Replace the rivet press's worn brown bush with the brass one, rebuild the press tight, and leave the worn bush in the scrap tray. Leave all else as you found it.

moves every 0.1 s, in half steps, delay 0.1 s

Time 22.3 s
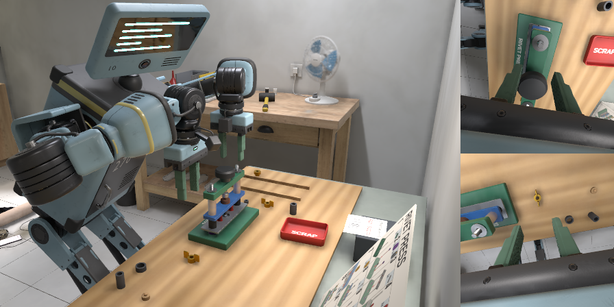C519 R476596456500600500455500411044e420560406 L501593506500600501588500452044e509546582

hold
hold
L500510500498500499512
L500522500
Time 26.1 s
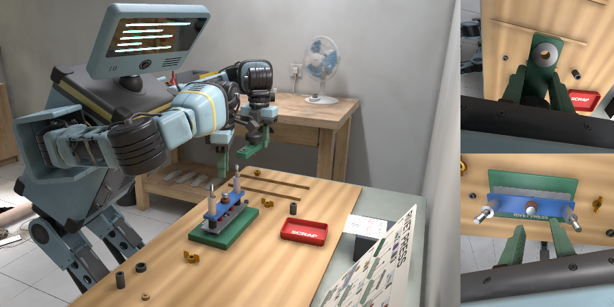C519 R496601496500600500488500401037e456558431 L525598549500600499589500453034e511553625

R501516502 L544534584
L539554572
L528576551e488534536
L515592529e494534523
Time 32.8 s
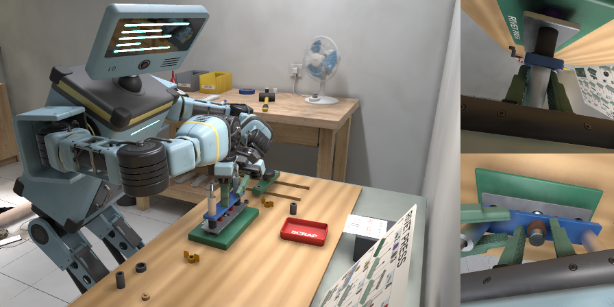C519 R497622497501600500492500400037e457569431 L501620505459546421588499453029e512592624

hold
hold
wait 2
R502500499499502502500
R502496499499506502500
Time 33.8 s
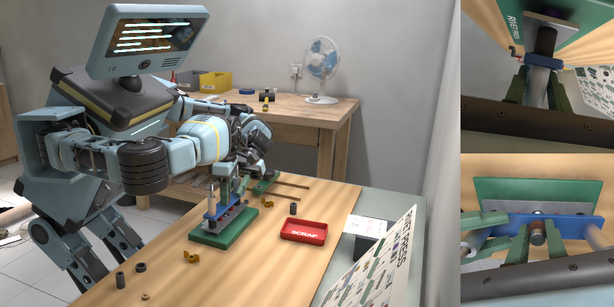C519 R497622497500600501475501403024e457568431 L501620505459546421588499453029e512592624

R502482499501554498500
R504480499501554498500
R504478499500550500500
R504476499500540500500
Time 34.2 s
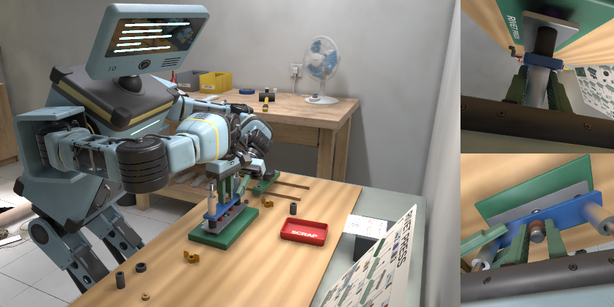C519 R497620497501600500438501421024e457567430 L501620505459546421588499453029e512592625

R502484499500528500500
R501486498501514502500
R502486499501506502500
R504488499
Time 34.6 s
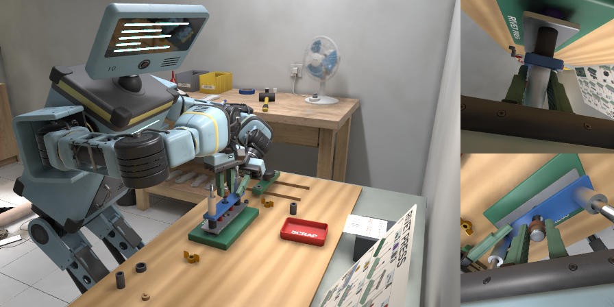C519 R497615497501600501425501434024e457565431 L501620505459546421588499453029e512592625

R502492499
hold
hold
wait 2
R504488499e499486502 L499532502
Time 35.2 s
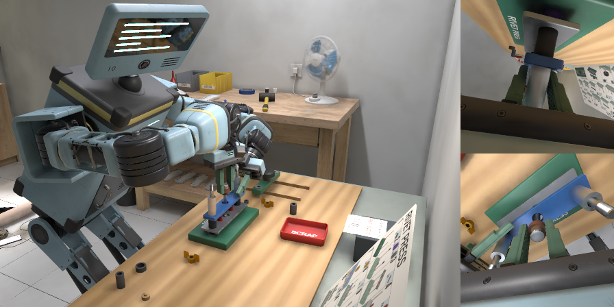C519 R497614497501600501425501434024e457564431 L501620505459546421588499453029e512592625

R504476499 L499520504
R502464501500498500500 L499504504
R502460501 L504488507
R507462498500494500500 L512478524
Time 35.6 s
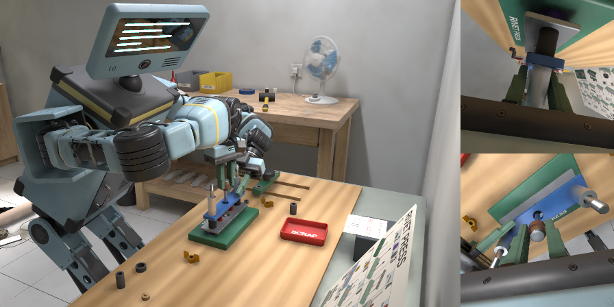C519 R497609497500600501425501433024e457561431 L501620506459548423588500453029e512590624

R516472496500490500500 L522476543
R539494494500488500500 L530478560
R565516488500484500500 L531476562502500499500
R588532482500480500500e525516530 L524474548507500498500e491472535
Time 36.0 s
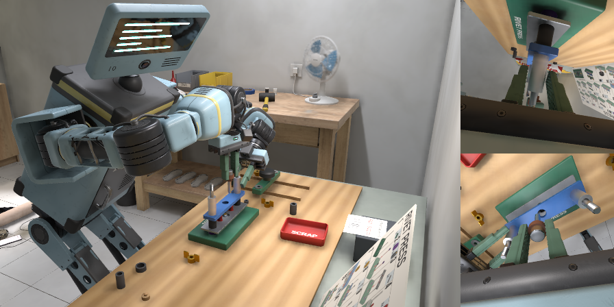C519 R502603496501600501430501429024e458558433 L505615514459550424588500453029e510588631

R601538477500478500500e528518536 L516472533512500495500
R606540474500478500500e535524549 L512484539517500490500
R606540476499478498500e536522557 L513498553524500488500
R596536480499478498500 L519512577531500485500
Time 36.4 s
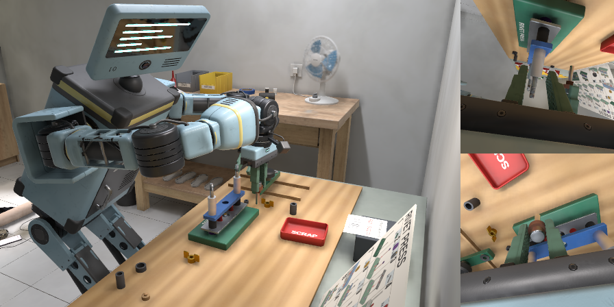C519 R523611491499600501442500419024e464563441 L510610524462558428588500453029e509581637

R581532482499482498500 L524522597536500481500
R557524488500488500500 L524528610541500480500
R535512493501492498500 L525526614543500478500
R516506496499496498500 L527526617545500479500e476472535
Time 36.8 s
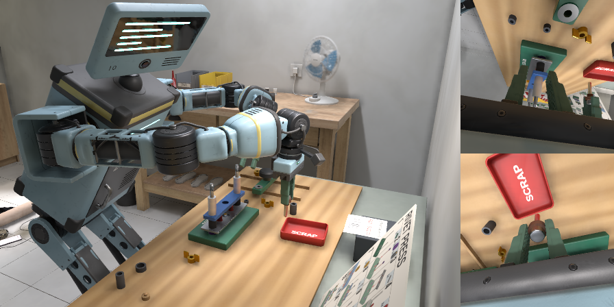C519 R540618488499600501453500412024e471567454 L515614544472579446588500453029e505573646

L529524617545500479500e474472536
L529522617543500478500
L527522615543500478500
L523520601538500481500
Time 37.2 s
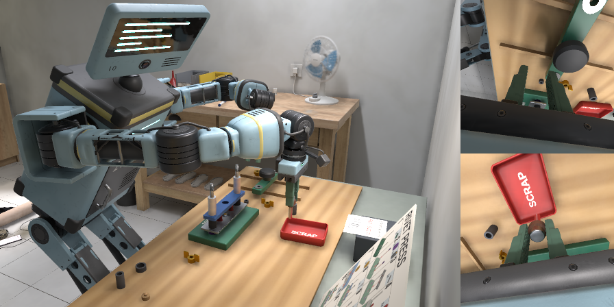C519 R542618487500600500455500411024e471567456 L521619570487596475589500454029e499568655

L520514582531500485500
L514510556522500489500
L508506533514500493500
L504504516
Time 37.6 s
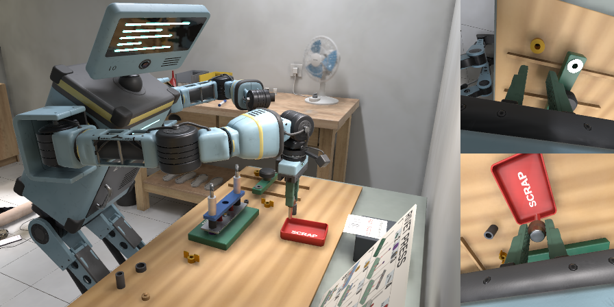C519 R542618487500600500455500411024e471567456 L526623588498600497589500454029e495568660

hold
L500500500
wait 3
R499498502
R498498501
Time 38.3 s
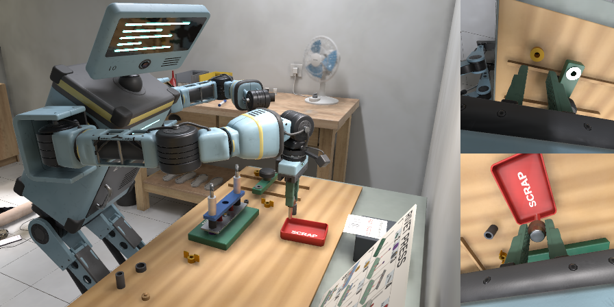C519 R542618487500600500455500411024e471567456 L526623590500600500589500454029e494568660

hold
hold
hold
R504510501500500500508
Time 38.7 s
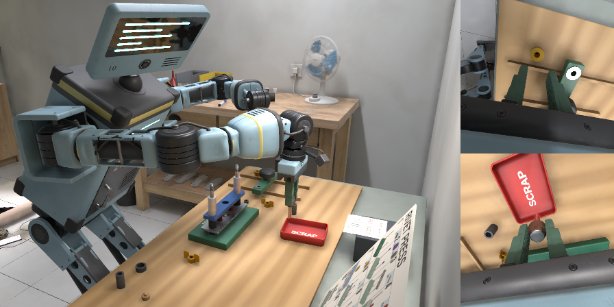C519 R542618487500600500455500411024e471567456 L526623590500600500589500454029e494568660

R510522501
R518536501
R522542502
R516540502
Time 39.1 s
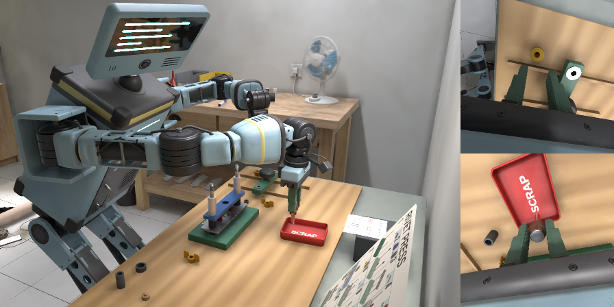C519 R545624487500600500455500411025e472570459 L526623590500600500589500454029e494568660

R506536502
R501536498
R500536500
R500534500
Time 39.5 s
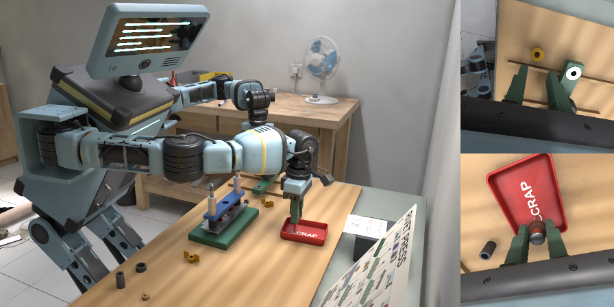C519 R546633488500600500455500411025e473575461 L526623590500600500589500454029e494568660

R500530500
R500524500e503506503
R500518500
hold
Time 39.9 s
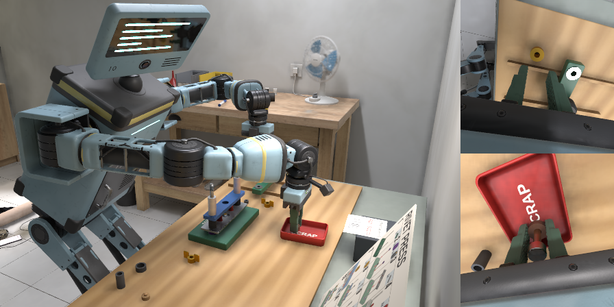C519 R546639488500600500455500411025e473578462 L526623590500600500589501454029e494568660

hold
hold
R500502500500500500515 L500500500500500500517
hold
hold
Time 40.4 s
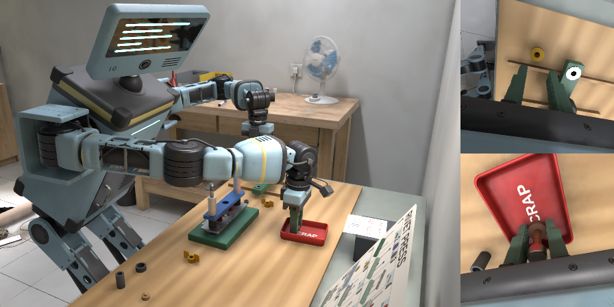C519 R546639488500600500455500411033e473578462 L526623590500600500589500454037e494568660

hold
R500494500 L500506500e499496502
R500482500 L501514502e499494502
R498470501 L501526504e497506503
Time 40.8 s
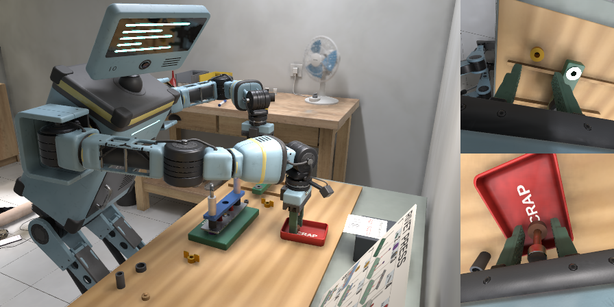C519 R546639488500600500455500411040e473578462 L526623590500600500589500454046e494568660

R498460501 L502544507e497516505
R498458501 L502554509
R500466500 L502554507
R500480500 L501546504501500498500
